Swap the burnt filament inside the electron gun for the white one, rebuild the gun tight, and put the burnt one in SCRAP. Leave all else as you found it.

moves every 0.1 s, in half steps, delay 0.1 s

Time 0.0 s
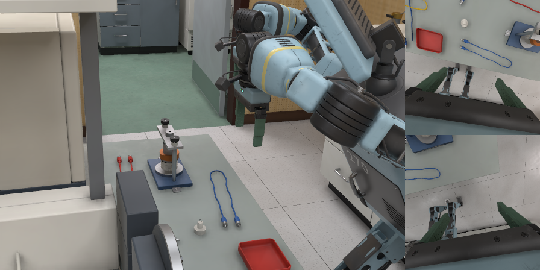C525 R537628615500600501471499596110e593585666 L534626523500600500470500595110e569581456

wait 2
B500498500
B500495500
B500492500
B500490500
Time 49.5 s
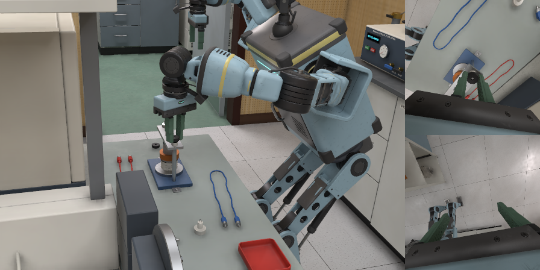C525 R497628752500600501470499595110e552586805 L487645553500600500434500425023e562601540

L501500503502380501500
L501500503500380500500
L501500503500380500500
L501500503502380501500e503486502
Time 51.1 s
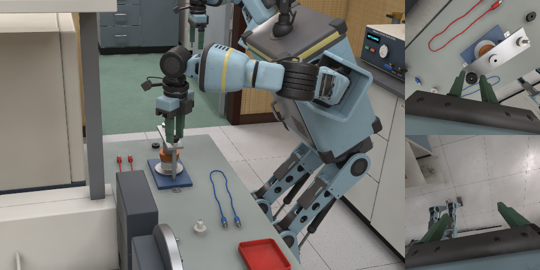C525 R497628752500600501470499595110e552586805 L487645554500600500553500585033e563594541

L499500497500592500500
L501500498500614500500
L500502500500620500500
L500500500500620500500
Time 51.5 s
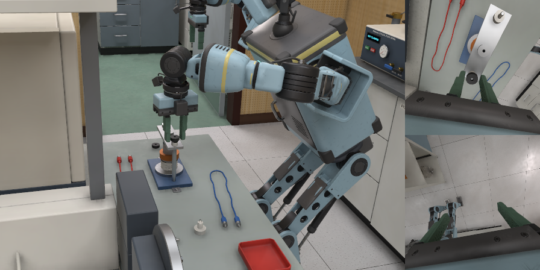C525 R497628752500600501470499595110e552585805 L487645554500600500594500534033e563595541

L500500500498620499500e500504500
L500500500500618500500
L500500500500618500500
L501500498500620500500
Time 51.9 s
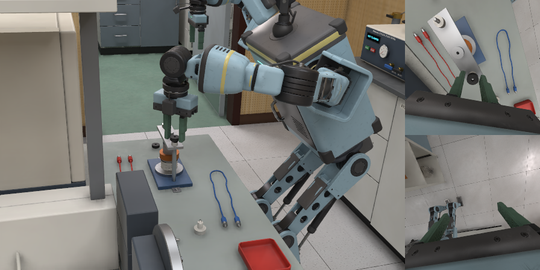C525 R497628752500600500470499595110e552586805 L487645554500600500585500448033e563597541

L500500500500618500500e501506498
L500500500499618502500
L500500500499618502500
L500500500500618500500
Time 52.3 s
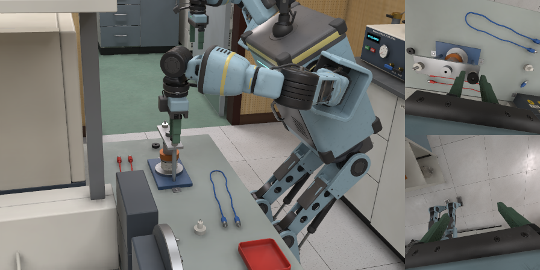C525 R497628752500600501470499595110e552586805 L487645554500600500514500401033e563599540

L500500500498620499500e497502501
L500502500498620499500
L499500502500620500500
L500500500500620500500
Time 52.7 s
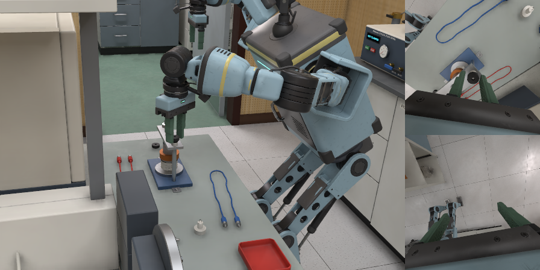C525 R497628752500600501470499595110e552586805 L487645554500600500431500427033e563600540

L501500498500618500500e498504499
L500500500500620500500
L500500500500618500500
L500500500498618499500e497504501
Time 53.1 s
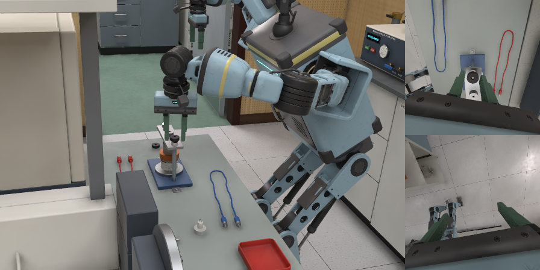C525 R497628752500600501470499595110e552585805 L487645554500600500400500507033e562602540

L500500500498620499500
L500500500500620500500
L500500500500620500500e500500500
L500500500500618500500
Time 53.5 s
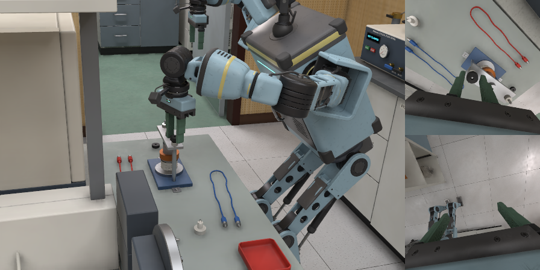C525 R497628752500600501470499595110e552586805 L487645554500600500443500582033e562603539

L499500502500610500483
L500500500500570500500
hold
hold
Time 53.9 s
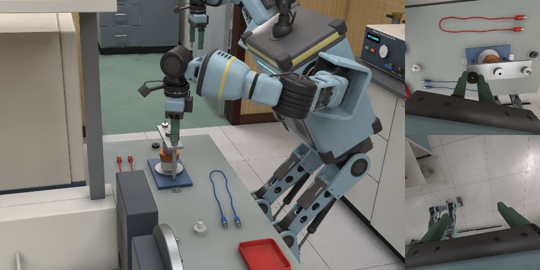C525 R497628752500600501470499595110e552586805 L487645553500600500503500600023e562604539

hold
L499500502500450500490
L499500502500400500500
L499500502500382500500e502492501
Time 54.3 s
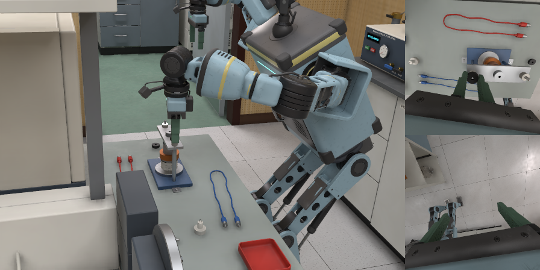C525 R497628752500600501470499595110e552586805 L487645553500600500478500598023e562604539

L499500502500382500500
L499500502500380500500
L499500502502380501500e502490501
L499500502502380501500
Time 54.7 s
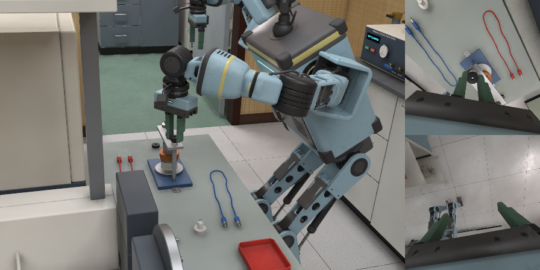C525 R497628752500600501470499595110e552586805 L487645554500600500411500545023e562603540

L499500502502382501500
L499500502502382501500
L502500501502384501500
L502500501502382501500e505494499
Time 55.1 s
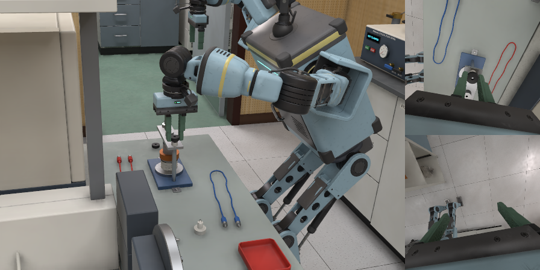C525 R497628752500600501470499595110e552586805 L487645554500600500409500460023e562601540

L502500501502380501500
L501500503500380500500
L501500503500382500500e503488502
L501500503500382500500
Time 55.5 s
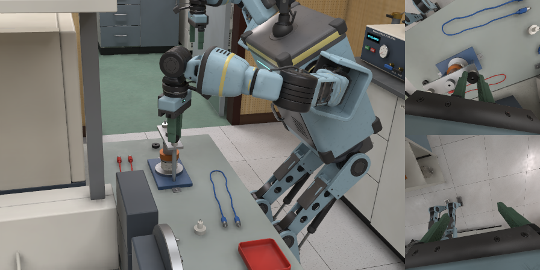C525 R497628752500600501470499595110e552586805 L487645553500600500474500403023e562600540

L501500503500382500500
L501500503500380500500
L502500504500380500500
L502500504500382500500e506488501
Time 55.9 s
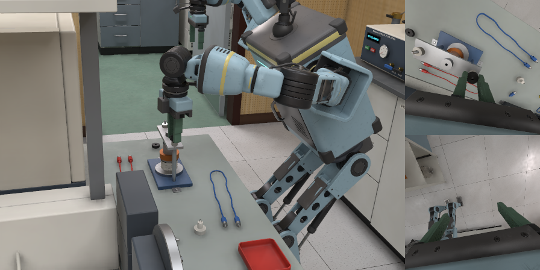C525 R497628752500600501470499595110e552586805 L487645553500600500558500419023e563598540

L502500504500382500500
L501500503500382500500
L500500504502382501500
L500500504502380501500
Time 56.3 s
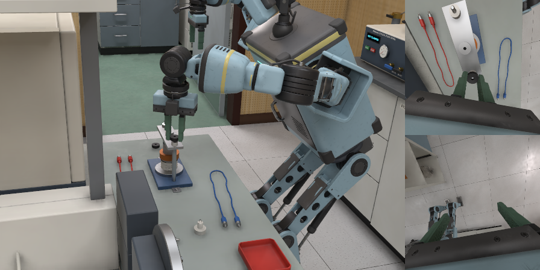C525 R497628752500600501470499595110e552586805 L487645553500600500600500494023e563596541

L500500504502382501500e503488502
L500500504502382501500
L500500504502390501510
L500500504502428501500
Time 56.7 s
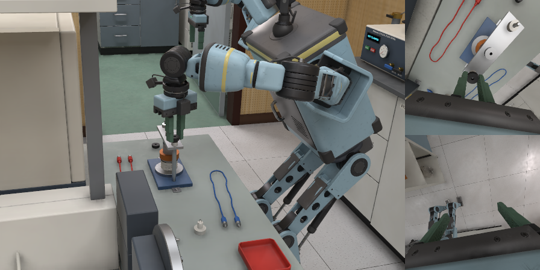C525 R497628752500600501470499595110e552585805 L488645553500600500569500573023e563594541

L499500502500482500500
L501500498500544500500
L501500498500592500500e501504498
L500500500500612500500
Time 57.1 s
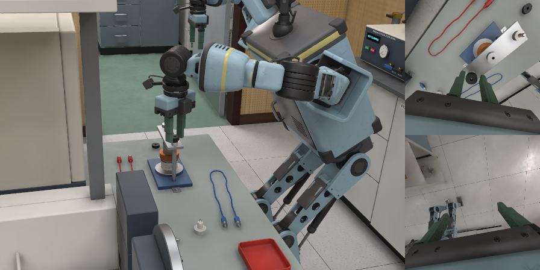C525 R497628752500600501470499595110e552586805 L487645554500600500571500571033e563594541

L500500500500616500500
L500500500500618500500
L501500498500618500500e499508497
L500500500499616502500
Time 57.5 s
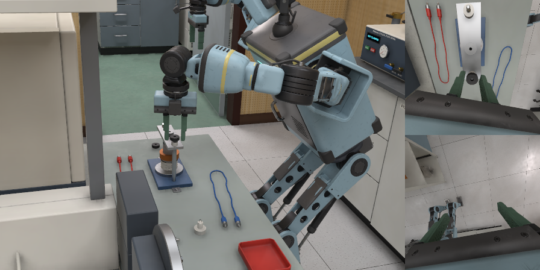C525 R497628752500600501470499595110e552586805 L487645554500600500600500491033e563596541

L500500500500616500500
L500500500500616500500e498506499
L498500499500618500500
L500500500500618500500
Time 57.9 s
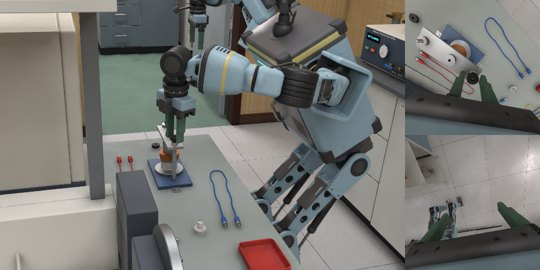C525 R497628752500600501470499595110e552586805 L487645554500600500558500418033e563598540

L500500500500618500500
L500502500499618502500e501502498
L500500500499618502500
L500500500498616499500
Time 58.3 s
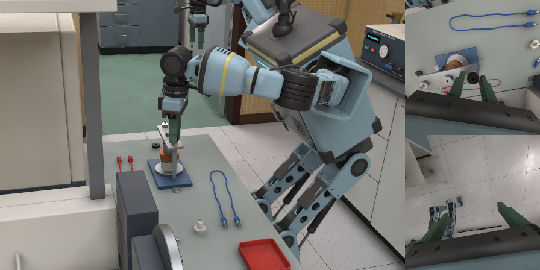C525 R497628752500600501470499595110e552586805 L487645554500600500474500403033e563599540

L500500500498618499500
L500500500500618500500
L500500500500618500500e498504499
L500500500500618500500
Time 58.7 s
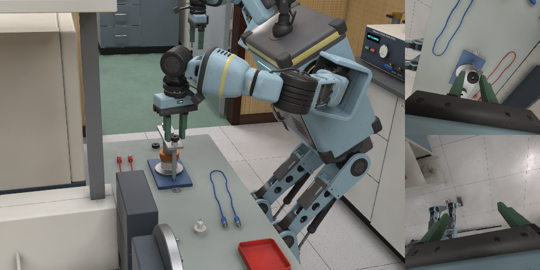C525 R497628752500600501470499595110e552586805 L487645554500600500409500458033e562601540

L500500500500616500500
L500502500498616499500e500502500
L500500500498616499500
L500500500500618500500
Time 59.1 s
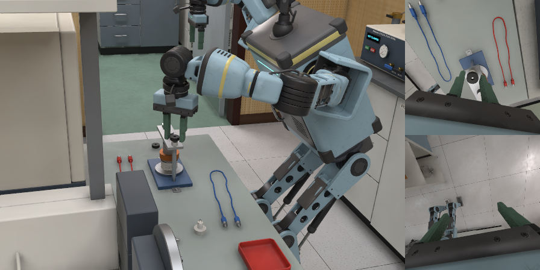C525 R497628752500600501470499595110e552585805 L487645554500600500410500543033e562602540

L500500500500610500483
L500500500500568500500
L500500500500524500500
hold
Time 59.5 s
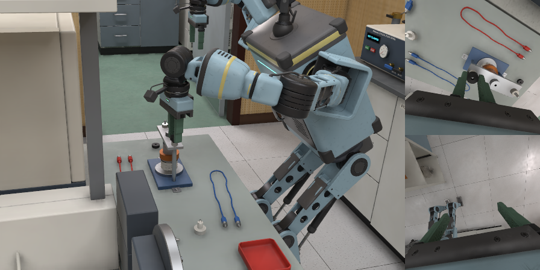C525 R497628752500600501470499595110e552585805 L488645554500600500452500588024e562603539

hold
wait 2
L499500502500452500500
L499500502500404500500e501488503
L499500502500386500500
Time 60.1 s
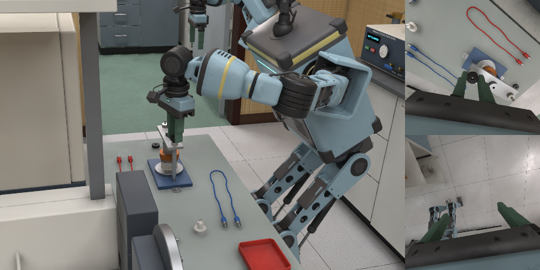C525 R497628752500600501470499595110e552585805 L488645554500600500432500574024e562603539

L499500502500384500500
L500500500502382501500
L500500500502382501500
L500500500502384501500e500494500
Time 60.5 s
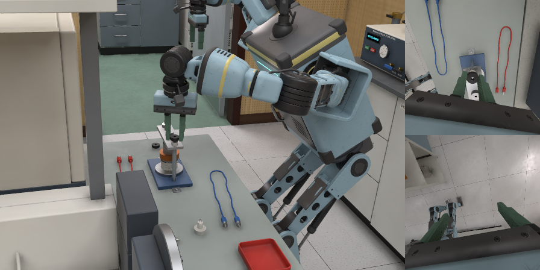C525 R497628752500600501470499595110e552586805 L487645554500600500400500496024e562602540

L500500500502384501500
L502500501500382500500
L502500501500382500500e504492500
L502500501500384500500
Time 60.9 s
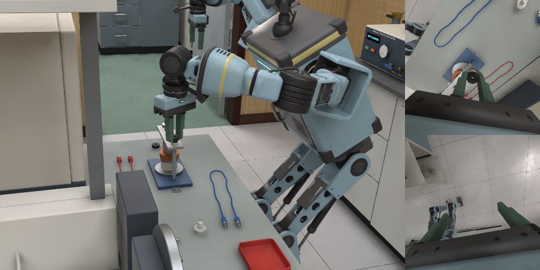C525 R497628752500600501470499595110e552585805 L487645554500600500439500421024e562601540

L502500501500384500500
L502500501500382500500e503488502
L502500504500384500500
L502500504500382500500
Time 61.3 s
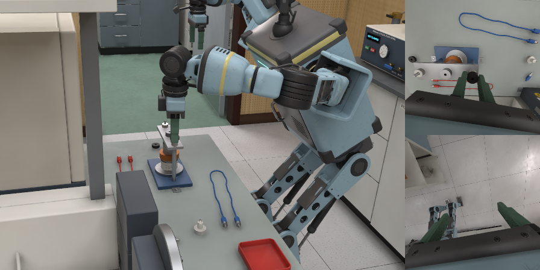C525 R497628752500600501470499595110e552586805 L487645553500600500521500402024e562599540

L502500504502382501500
L502500504502384501500
L502500504500384500500e503488502
L501500505502384501500
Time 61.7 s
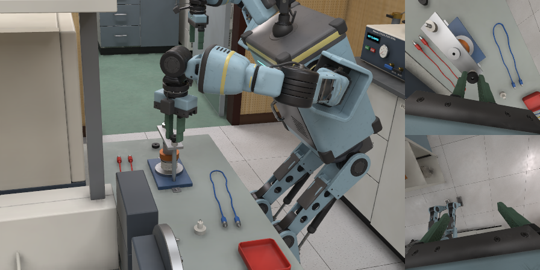C525 R497628752500600501470499595110e552586805 L487645553500600499588500453024e563598540

L501500505502384501500
L501500505502384501500
L500500504502384501500e502488504
L500500504502384501500
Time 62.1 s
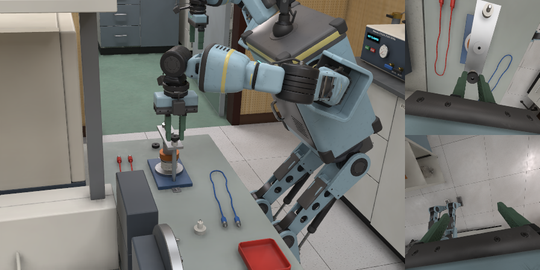C525 R497628752500600501470499595110e552585805 L487645553500600499593500538024e563596541

L500500504502392501510
L500500504502432501508
L498500503502480501500
L500500500502542501500
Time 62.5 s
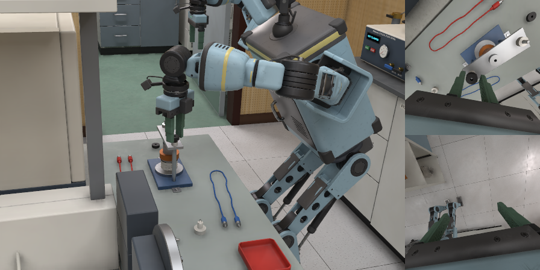C525 R497628752500600501470499595110e552586805 L487645554500600500553500585032e563594542

L501500498500592500500
L501500498499614502500e502504497
L500500500500618500500
L500498500500616500500
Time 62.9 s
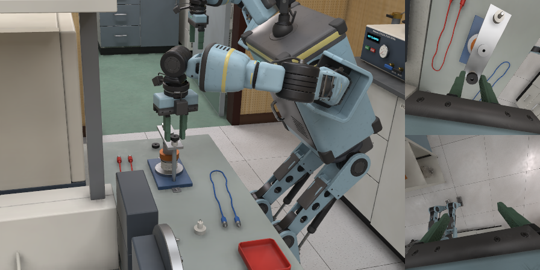C525 R497628752500600501470499595110e552586805 L487645554500600500594500534032e563595541

L500500500500618500500
L500500500500618500500
L500502500498616499500e497502501
L500500500497616501500
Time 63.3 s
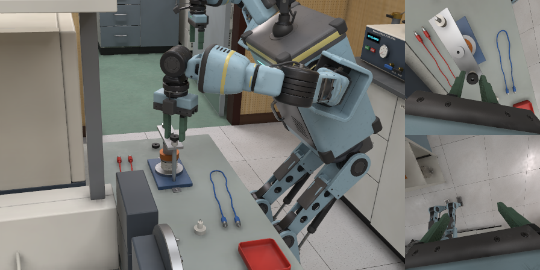C525 R497628752500600501470499595110e552586805 L487645554500600500587500450032e563597541

L500498500499618502500
L501500498500616500500
L500502500500618500500
L499502502500618500500
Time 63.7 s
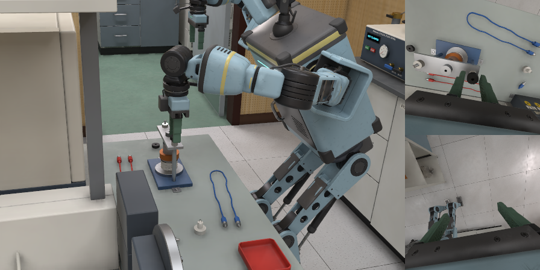C525 R497628752500600501470499595110e552585805 L488645554500600500517500401032e563599540

L500500500498616499500e497502501
L500500500498618499500
L500498500500618500500
L500500500500618500500
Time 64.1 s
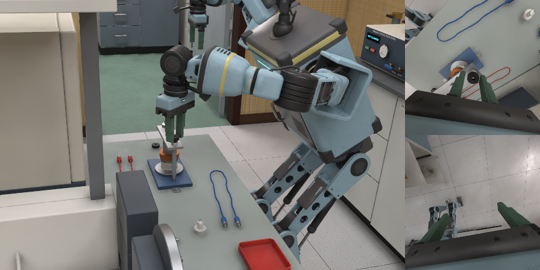C525 R497628752500600501470499595110e552585805 L487645554500600500435500424032e562600540

L500500500500618500500e500500500
L500502500500616500500
L500500500500616500500
L500500500498616499500
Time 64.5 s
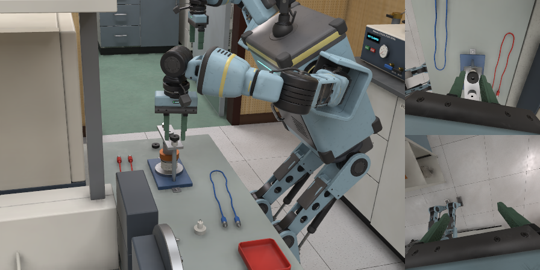C525 R497628752500600501470499595110e552586805 L487645554500600500400500501032e562601540

L500500500498616499500
L500500500500616500500
L500500500500610500484e500498500
L500500500500568500500
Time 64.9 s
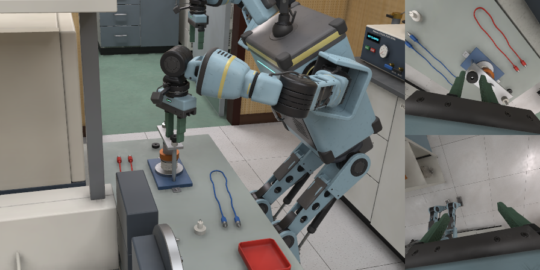C525 R497628752500600501470499595110e552586805 L487645554500600500436500577032e562603539

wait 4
L499500502500500500490
hold
hold
L499498502500452500500
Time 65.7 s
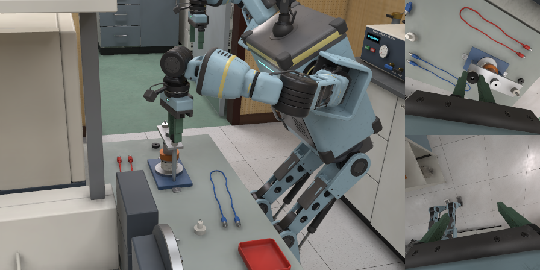C525 R497628752500600501470499595110e552586805 L488645554500600500453500588024e562603540

L499496502500404500500
L499496502500386500500
L499494502500386500500
L500494500502386501500e502490501
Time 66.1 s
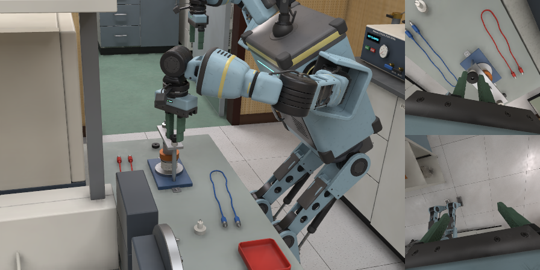C525 R497628752500600501470499595110e552586805 L487645554500600500413500550024e562603540

L500494500502386501500
L500494500500386500500
L500494500500384500500
L502494501500384500500e503486502
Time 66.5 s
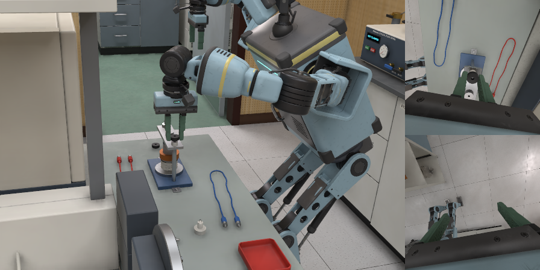C525 R497628752500600501470499595110e552586805 L487645554500600500405500468024e562601540

L502494501500384500500
L502494501500386500500
L502494501500386500500
L503494502500386500500
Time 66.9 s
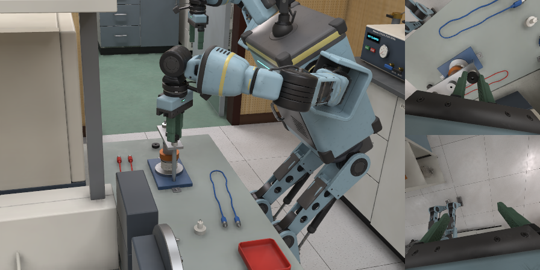C525 R497628752500600501470499595110e552585805 L487645553500600500462500407024e562600540

L503494502502384501500e504490500
L502494504502384501500
L502494504500386500500
L502494504502386501500e501486503
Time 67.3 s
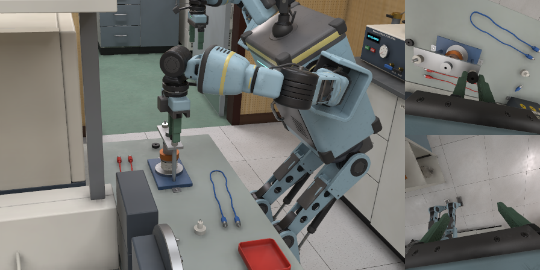C525 R497628752500600501470499595110e552586805 L487645553500600500545500411024e563598540

L502494504502386501500
L502494504502386501500
L501494505502386501500
L501494505502386501500
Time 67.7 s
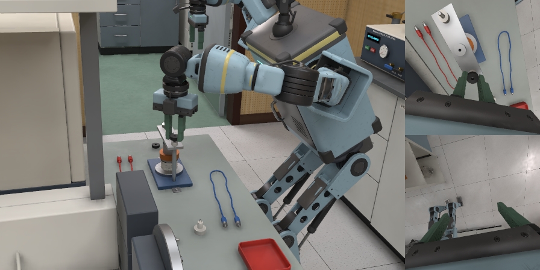C525 R497628752500600501470499595110e552585805 L487645553500600500597500475024e563596541

L501494505502384501500e502484504
L500496504502386501500
L500500504502394501500
L500502504501434498500
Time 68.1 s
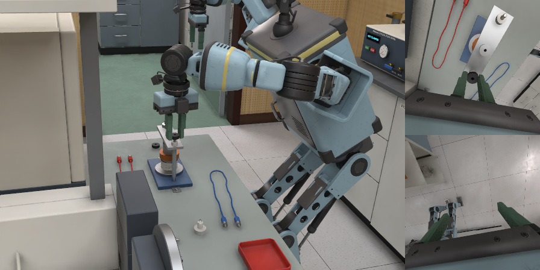C525 R497628752500600501470499595110e552585805 L487644553500600500582501557024e564594541

L500502504501476498500
hold
hold
L499494502502518501500
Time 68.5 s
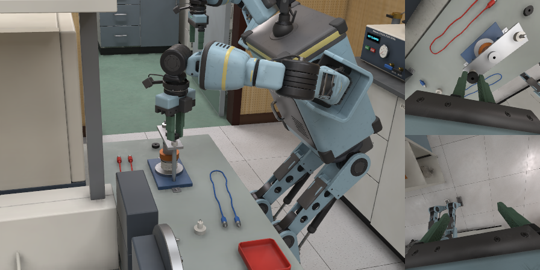C525 R497628752500600501470499595110e552585805 L488644553500600499561500579024e563593542

L502486501502538501500
L508480491500562500500
L515480479500580500500
L521492468500594500500e521504487
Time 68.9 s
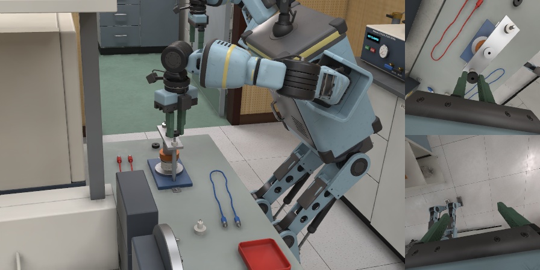C525 R497628752500600500470499595110e552585805 L488641553500600500579500561024e564593541

L525504461498600499500e525508485
L527512462498604499500e524516482
L526518464500604500500e523520481
L523524465500604500500e522520483
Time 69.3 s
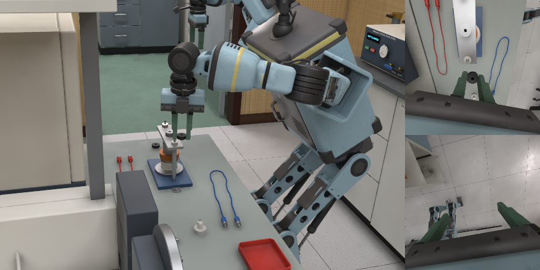C525 R497628752500600500470499595110e552586805 L493641545500600500600500493024e569596538

L523526465500604500500e523520484
L522526466498604499500e522522485
L522526466500604500500e524518486
L522528466500604500500
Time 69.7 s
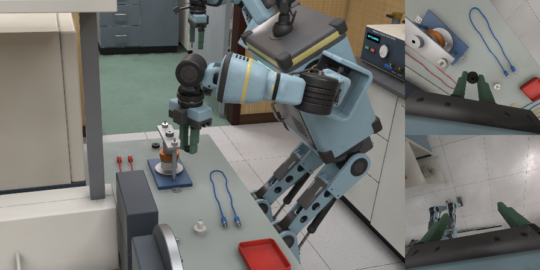C525 R497628752500600501470499595110e552586805 L498646538500600500566500425024e574600534

L521528468499604502500
L520532470498604499500
L520532470498604499500
L520532470500604500500e521514492
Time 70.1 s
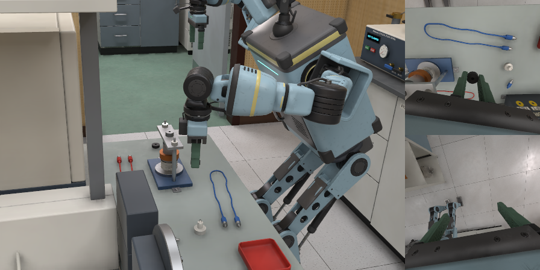C525 R497628752500600501470499595110e552585805 L503653531500600500495500400024e579605531

L520532470500604500500e523510493
L519532472500604500500
L518532473500604500500
L518536473500604500500
